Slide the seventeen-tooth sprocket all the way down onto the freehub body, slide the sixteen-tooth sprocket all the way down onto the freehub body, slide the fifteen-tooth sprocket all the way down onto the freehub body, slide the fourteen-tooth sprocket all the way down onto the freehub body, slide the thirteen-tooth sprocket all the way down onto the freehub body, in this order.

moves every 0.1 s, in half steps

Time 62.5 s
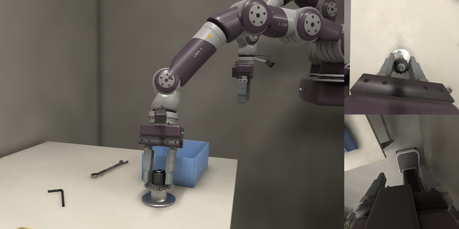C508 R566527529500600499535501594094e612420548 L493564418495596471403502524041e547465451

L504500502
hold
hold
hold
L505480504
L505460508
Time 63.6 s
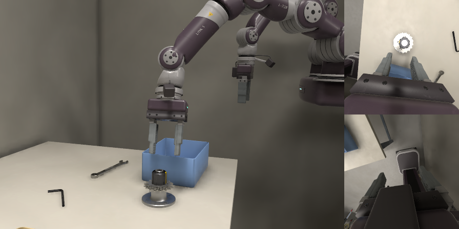C508 R566527529500600499535500594094e612420548 L497551434496597475402501518051e549449459

L526506617509486499511
L529520619511486498500
L528526617512486500504
L527532604509488499500
L522534589509490499500
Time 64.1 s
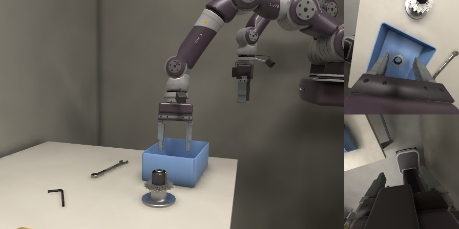C508 R566527529500600499535500594094e612420548 L503558463500598481400501506066e548446474

L517532560506494498500
L510526534504496500500
L504518514
L503510505
L503502501
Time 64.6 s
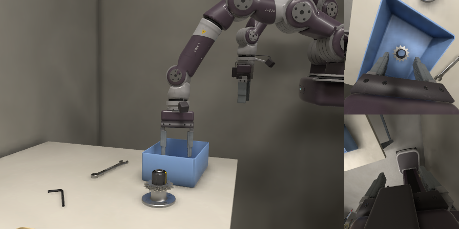C508 R566527529500600499535501594094e612420548 L505563469501599484400501504066e547450478

hold
hold
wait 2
L503508498503500501500
L504518495506500501495
L506530494507500500500
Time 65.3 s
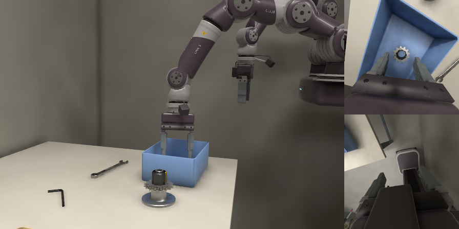C508 R566527529500600499535501594094e612420548 L505565468500599486400501504061e546452476

L505536492507500500500
L503536493
L502530496
L502518499
hold
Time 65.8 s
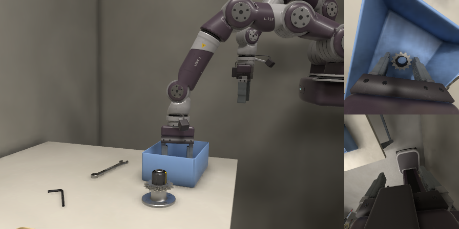C508 R566527529500600499535501594094e612420548 L505574467501599489400501504061e544459474

hold
L504496502500500500483
hold
hold
hold
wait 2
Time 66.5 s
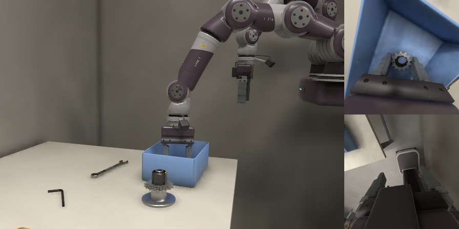C508 R566527529500600499535501594094e612420548 L505574467501599489400501504054e544459474

L501478497
L499458491498502501500
L495436474499508503500
L493426457499514503500
L486424435499520503500
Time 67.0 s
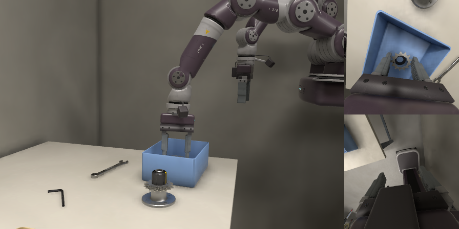C508 R566527529500600499535501594094e612420548 L504562462498599489400499509054e547449471

L484434420499524503500
L478450407499526503500
L477470398498528501500
L477488394498528501500
L477502398498526501500
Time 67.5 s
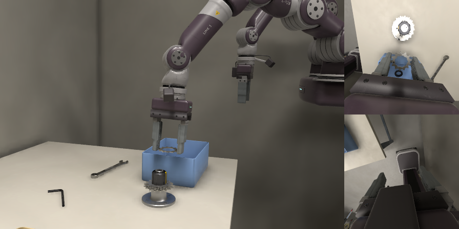C508 R566527529500600499535501594094e612420548 L497552437494599491406497533054e550447456

L480512410497522499500
L485518426497518499500
L490520452498512501500
L495520477498506501500
L500514493498502501500
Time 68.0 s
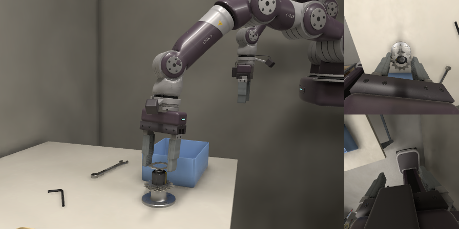C508 R566527529500600499535501594094e612420548 L493557420493599491412498547054e550459447

L503508501
hold
L501500502
hold
hold
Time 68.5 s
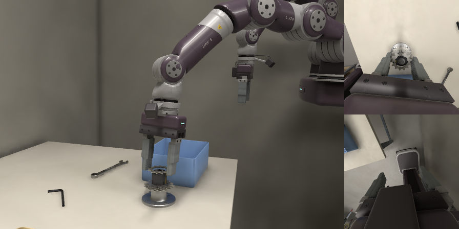C508 R566527529500600499535501594094e612420548 L493558419493599491412498547054e549460446

hold
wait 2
L502500503500504500500
L502504506501506502500
L503504505501504502500
L504504502
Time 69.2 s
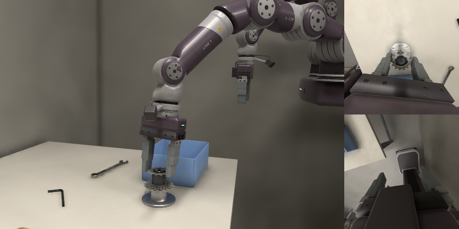C508 R566527529500600499535501594094e612420548 L493559420492599492413497549054e549461446

L503502501
L503504501
L503506501500498500500
L504506502502496499500
L504506502502494499500
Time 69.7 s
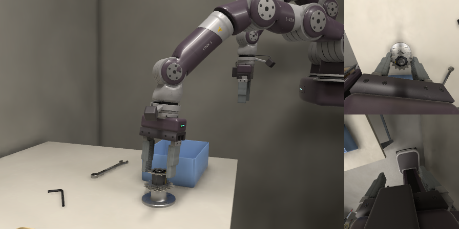C508 R566527529500600499535501594094e611420548 L493560420493599492412497548054e549462446

L504506502500494500500
L504506502500498500500
L505502504500502500500
hold
L505498504
hold
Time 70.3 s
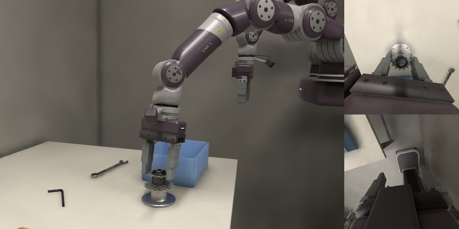C508 R566527529500600499535501594094e612420548 L493561420492599491412497548054e549462446

hold
L504502502
L504506502
L504508502
L504510502
L504510502
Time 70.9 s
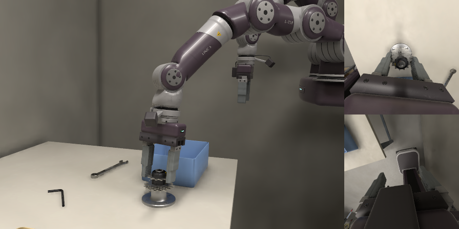C508 R566527529500600499535501594094e612420548 L493563420492599491412497548054e549464446

L504508502
L502506503
hold
L504500502501502502500
L504498502
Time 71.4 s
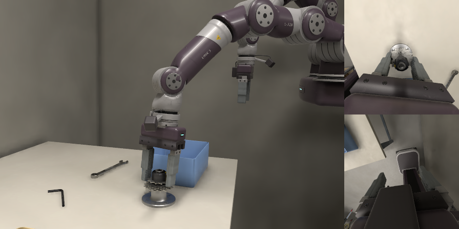C508 R566527529500600499535501594094e612420548 L493565420492599492412497548054e549465446

L504498502500500500500
hold
hold
L504498502500500500506
hold
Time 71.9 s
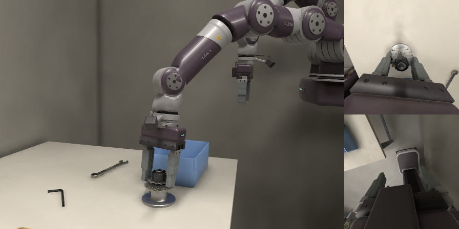C508 R566527529500600499535501594094e612420548 L493565420492599492412497548054e549465446

L504496502500500500510
L504492502500500500505
L500486500
L498484494
L497484488
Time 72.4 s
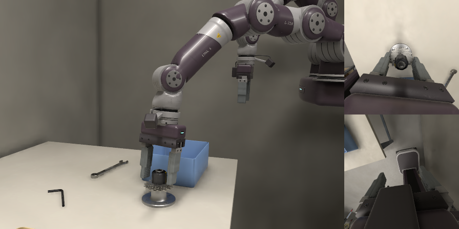C508 R566527529500600499535501594094e612420548 L493563419492599492412497548060e549464446

L499490491
L501494497500500500482
L501500502
L501502502
L503506501
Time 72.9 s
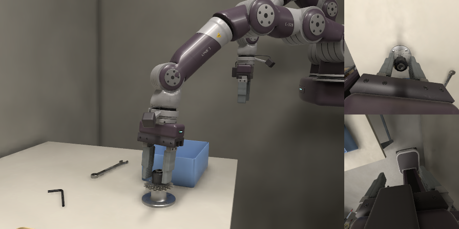C508 R566527529500600499535501594094e612420548 L492563418493599492412497548042e549466445

L503508501
L503508501
L503506501
hold
hold
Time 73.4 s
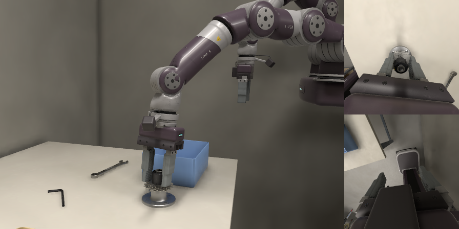C508 R566527529500600499535501594094e612420548 L492564418492599492412497548042e549467445

hold
L504484502
L508466505499500503500
L522444512500502507500
L540434522499502510512
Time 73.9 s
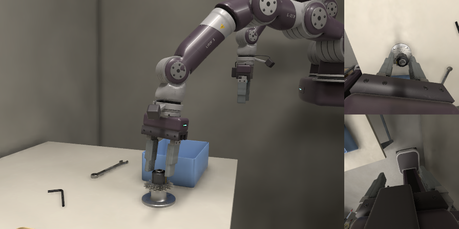C508 R566527529500600499535500594094e612420548 L493559419490599492413495548042e550459446

L559432533497502514500
L574440540498502518534
L574448540498502516500
L565454534499502513509
L544464524498502508500
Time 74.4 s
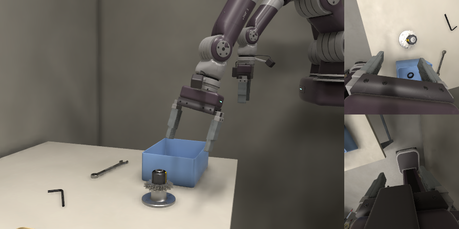C508 R566527529500600499535500594094e611420548 L511543428475596489415483550093e562432451

L525474513500500504500
L513482506501500502500
L508490505
L504494502
L504496502
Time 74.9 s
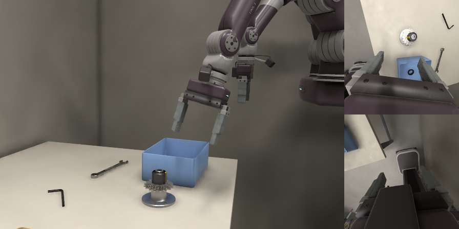C508 R566527529500600499535501594094e611420548 L513540430473596489415482550093e566427452

hold
hold
hold
hold
hold
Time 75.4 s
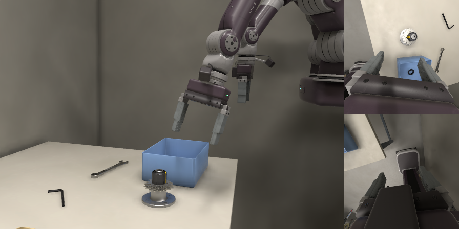C508 R566527529500600499535501594094e612420548 L513540430473596489415482550093e566427452

hold
hold
hold
hold
hold
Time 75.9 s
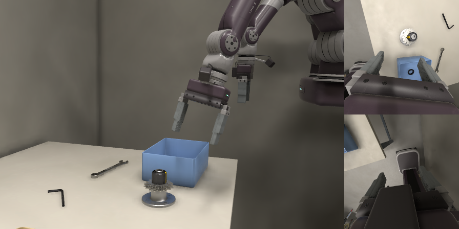C508 R566527529500600499535501594094e612420548 L513540430473596489415482550093e566427452

done
